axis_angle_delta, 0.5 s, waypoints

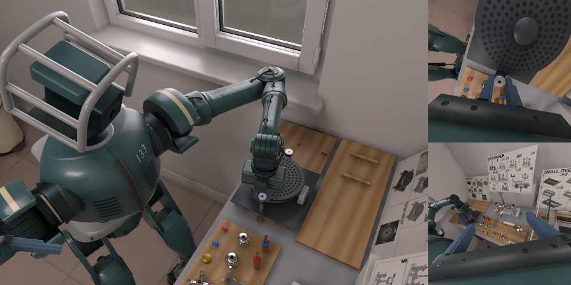R 315 -244 458, 56 68 -47, 73 -67 -10, 110. L 316 287 129, 0 0 -100, 89 46 0, 23. Base. Camera 665 -185 994, -51 45 -74, 71 71 -6

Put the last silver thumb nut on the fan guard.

left position: 0.0 0.0 -0.6; gripper: 0.0
